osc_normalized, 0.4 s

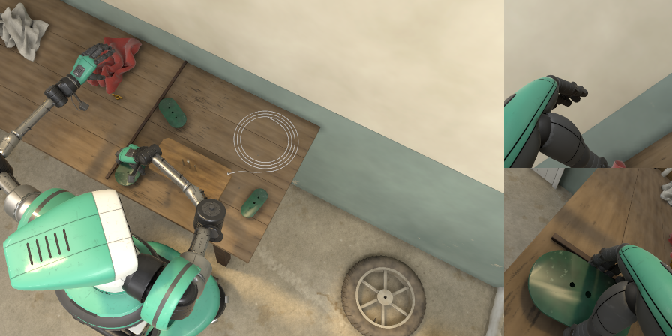R 363 248 22, -6 -1 -100, -4 100 0, 83, tips 16 -3 124, 21 96 125, 4 94 125, -12 96 121, -28 93 108. L 613 477 221, 75 -12 -65, -64 10 -76, 96, tips 15 12 123, 21 -106 124, 4 -106 125, -13 -107 122, -28 -104 102. Base. Camera 3 -422 1776, 31 14 -94, 49 -87 3

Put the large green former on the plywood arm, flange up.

[-0.006, -0.004, 0.107, 0.000, 0.000, 0.000, -0.42, 0.000, 0.000, 0.000, 0.000, 0.000, 0.000, 0.000, 0.000, 0.000, 0.000, 0.000, 0.000, 0.001, -0.019, 0.003, 0.000, 0.000, 0.000, 0.000, 0.000, 0.000, -1.00, 0.000, 0.000, 0.000, 0.000, 0.000, 0.000, 0.000, 0.000, 0.000, 0.000, 0.000, 0.000, 0.000, 0.000, 0.000, 0.000, 0.000, 0.000]
